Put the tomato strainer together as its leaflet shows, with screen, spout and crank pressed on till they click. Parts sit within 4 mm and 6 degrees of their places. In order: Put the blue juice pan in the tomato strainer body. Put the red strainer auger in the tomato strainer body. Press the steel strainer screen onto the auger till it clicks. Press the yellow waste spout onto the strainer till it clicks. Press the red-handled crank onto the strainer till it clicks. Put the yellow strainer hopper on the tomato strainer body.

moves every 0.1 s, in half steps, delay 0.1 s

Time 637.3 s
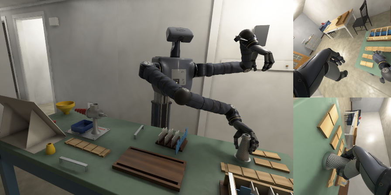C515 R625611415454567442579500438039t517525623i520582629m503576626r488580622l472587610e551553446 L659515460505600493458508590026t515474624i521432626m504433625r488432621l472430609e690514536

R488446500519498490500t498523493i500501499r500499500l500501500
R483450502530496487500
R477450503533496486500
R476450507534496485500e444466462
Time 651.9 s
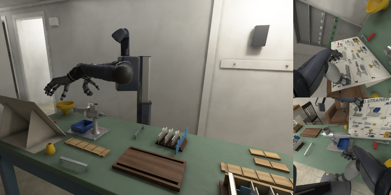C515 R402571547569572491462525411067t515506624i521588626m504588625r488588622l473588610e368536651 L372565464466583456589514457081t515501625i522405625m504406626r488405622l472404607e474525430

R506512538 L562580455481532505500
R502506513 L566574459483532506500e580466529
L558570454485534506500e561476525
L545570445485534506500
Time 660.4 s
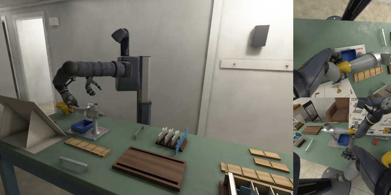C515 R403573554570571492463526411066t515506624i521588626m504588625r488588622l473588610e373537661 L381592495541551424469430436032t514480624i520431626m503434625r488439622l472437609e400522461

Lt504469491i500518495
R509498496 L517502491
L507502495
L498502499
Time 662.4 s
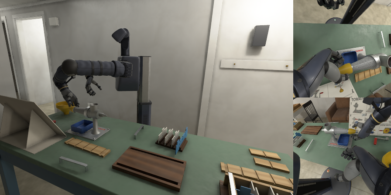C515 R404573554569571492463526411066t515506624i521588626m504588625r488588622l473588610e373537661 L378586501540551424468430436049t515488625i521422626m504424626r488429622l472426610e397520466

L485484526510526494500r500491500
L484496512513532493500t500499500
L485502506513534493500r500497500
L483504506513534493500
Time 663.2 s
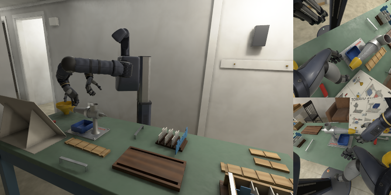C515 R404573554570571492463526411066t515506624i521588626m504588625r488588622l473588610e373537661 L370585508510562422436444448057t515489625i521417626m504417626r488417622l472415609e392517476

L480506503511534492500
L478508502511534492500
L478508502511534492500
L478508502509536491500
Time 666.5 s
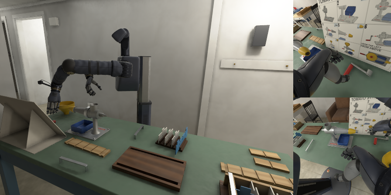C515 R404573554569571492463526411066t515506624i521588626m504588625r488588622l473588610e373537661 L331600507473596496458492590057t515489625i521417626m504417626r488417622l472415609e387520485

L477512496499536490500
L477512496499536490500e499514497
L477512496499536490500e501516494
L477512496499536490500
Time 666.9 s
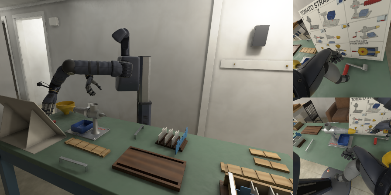C515 R404573554569571492463526411066t515506624i521588626m504588625r488588622l473588610e373537661 L326603506480598501483495598057t515489625i521417626m504417626r488417622l472415609e387522485

L477512496496536491500
L477512496496534491500
L477512496496534491500
Re500500500 L479512497496536491500e502518492
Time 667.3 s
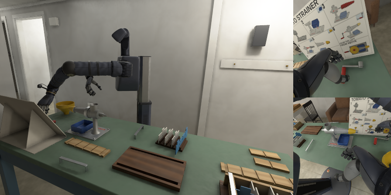C515 R404573554569571492463526411066t515506624i521588626m504588625r488588622l473588610e373537661 L321606506489599503510498599057t515489625i521417626m504417626r488417622l472415609e387524486

L480512498495536493500e503524490
L480512498497536494500e501514494
L480512498497534494500
L485510498496528495500
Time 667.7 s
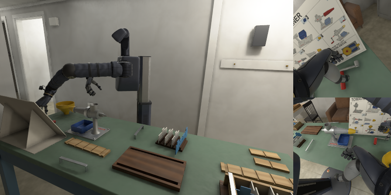C515 R404573554569571492463526411066t515506624i521588626m504588625r488588622l473588610e373537661 L317608505496600502536499593057t515489625i521417626m504417626r488417622l472415609e388527484

L488508500496522495500
L493504501497512498500
L497502501500506500500
hold
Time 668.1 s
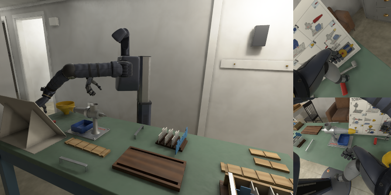C515 R404573554570571492463526411066t515506624i521588626m504588625r488588622l473588610e373537661 L314610505500600500551500586057t515489625i521417626m504417626r488417622l472415609e388528485

hold
hold
L500518500t500495500i500504500m500506500r500505500l500504500
L500536500
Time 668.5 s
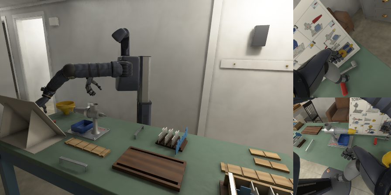C515 R404573554570571492463526411066t515506624i521588626m504588625r488588622l473588610e373537661 L314610505500600500552500585057t515489625i521417626m504417626r488417622l472415609e388528484

L502544501t500495500i500504500r500505500l500504500
L501542503t500496500i500506500m500506500r500505500l500504500
L499538502t500496500i500506500m500506500r500505500l500504500
L500532500t500496500i500506500m500506500r500505500l500504500
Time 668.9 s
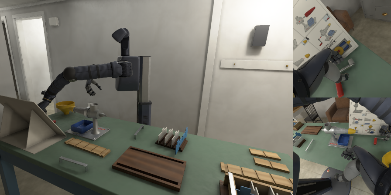C515 R404573554570571492463526411066t515506624i521588626m504588625r488588622l473588610e373537661 L314618505500600500552500585046t515484625i521422626m504424626r488423622l472420609e387533487

L501520498t500496500i500507500m500506500r500505500l500504500
Lt499496500i500507500m500506500r500505500l500504500
Lt499496500i500507500m500506500r500505500l500505500
Lt500495500i500507500m500506500r500505500l500505500
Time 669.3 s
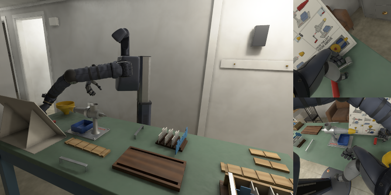C515 R404573554569571492463526411066t515506624i521588626m504588625r488588622l473588610e373537661 L314623505500600500552500585033t515479625i521431626m504432626r488429622l472425609e387536488

Lt500495500i500507500m500506500r500506500l500505500
Lt500495500i500507500m500506500r500505500l500505500
Lt500495500i500507500m500506500r500506500l500505500
Lt500494499i500507499m500506499r500506500l500506500
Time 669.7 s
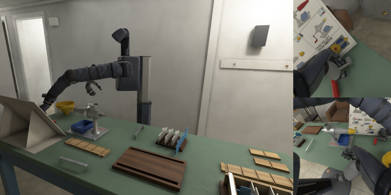C515 R404573554570571492463526411066t515506624i521588626m504588625r488588622l473588610e373537661 L314623505500600500552500585020t515474625i521439626m504439626r488436622l472431609e387536488

Lt500494499i500508499m500506499r500506500l501506500
Lt500495500m500506500r500506500l501506500
Li500504500m500505500r500506500l500506500
Lt501493498i500504498m500501499r500508500l500510500
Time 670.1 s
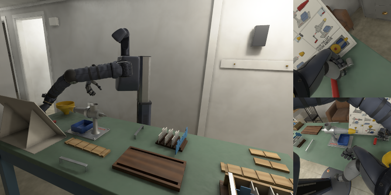C515 R404573554570571492463526411066t515506624i521588626m504588625r488588622l473588610e373537661 L314623505500600500552500585007t515468624i521447626m504446625r488443622l473439609e387536488

Lt503476490i499512494m501505496l500509500
Lt505462480i499520489m501509494r500506497
Lt505460478i498523488m501510494r501507497
Li499526487m501511494l500502500
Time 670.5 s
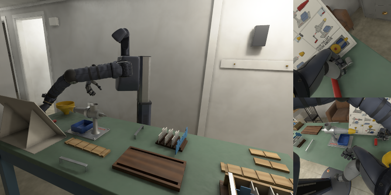C515 R404573554570571492463526411066t515506624i521588626m504588625r488588622l473588610e373537661 L314623505500600500552500585003t516465623i520446625m504447625r487449622l472449610e387536488

Li499527486r501505498l500502500
Lt503463480
L501496498m499511494r501505498
L509474496e506490476
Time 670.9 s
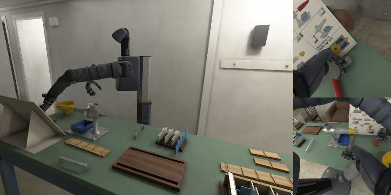C515 R404573554569571492463526411066t515506624i521588626m504588625r488588622l473588610e373537661 L314623505499600500552500585002t518464623i521446626m506448624r488450622l472451610e387536488

L518452489501496498500e510480462
L523454483503482499500
L527468481505468498500
L529480482506462497500t501462479i498528485m502509495
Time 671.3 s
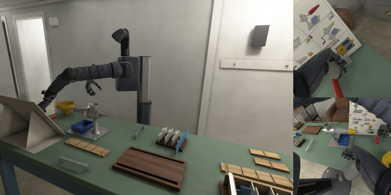C515 R404573554569571492463526411066t515506624i521588626m504588625r488588622l473588610e373537661 L317615503500600501547499588002t517464623i520446626m503449624r488451622l472451610e389532482

L529484482505462496500
L529484482505462496500
L530482480505462496500
L532484479505462496500
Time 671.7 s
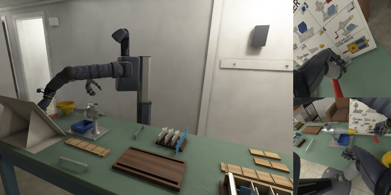C515 R404573554570571492463526411066t515506624i521588626m504588625r488588622l473588610e373537661 L323611499501600505520495598002t517464623i521446626m504448624r488451622l472451610e390531479

L531484481505464496500
L531484481505464496500e505486487
L532484479505462496500
L535484478505462496500
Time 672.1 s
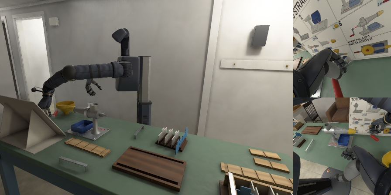C515 R404573554570571492463526411066t515506624i521588626m504588625r488588622l473588610e373537661 L330607495501600509492491599002t517464623i521446626m504448624r488451622l472451610e391529476

L535484478505462496500t500463479
L534484480503462495500
L534484480503462495500
L537484479503462495500
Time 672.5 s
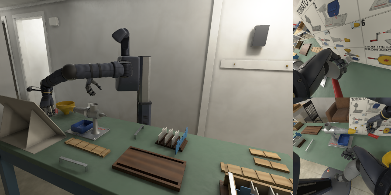C515 R404573554570571492463526411066t515506624i521588626m504588625r488588622l473588610e373537661 L338604490501599512464489592002t517464623i521446626m504448624r488451622l472451610e394527471

L537484479503462495500
L537486479503462495500
L538486478501464494500e515486477
Re500500500 L538486478501464494500e514472478
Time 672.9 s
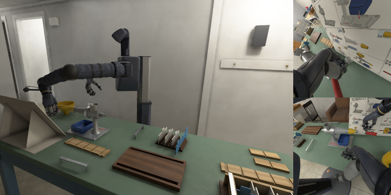C515 R404573554570571492463526411066t515506624i521588626m504588625r488588622l473588610e373537661 L346600486500599514438489578002t517464623i521446626m504448624r488451622l472451610e397527465

L537484479501462494500e517478478
L539484480501462494500t499463480m500509496r501505497e522488473
L538486478501462494500e522490473
L539488476502462492500e524484474
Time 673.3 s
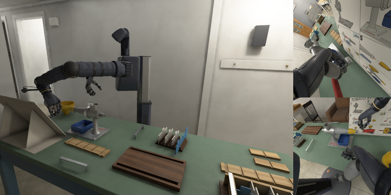C515 R404573554570571492463526411066t515506624i521588626m504588625r488588622l473588610e373537661 L353597482500599515421491560002t517464623i521446626m504448624r488451622l472451610e401523460

L540486479502462492500e526480473
L540486481502464492500
L541486480502464492500
L542488478500462491500
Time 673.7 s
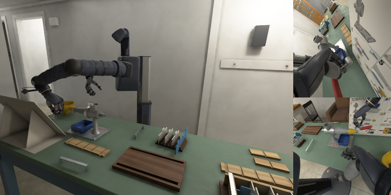C515 R404573554570571492463526411066t515506624i521588626m504588625r488588622l473588610e373537661 L362594477501599516405496532002t516464623i521446626m503448625r488451622l472451610e407519454

L540488479500462491500
L540488479500464491500
L541488480500464491500t499463480m502510495
L543488481500462491500
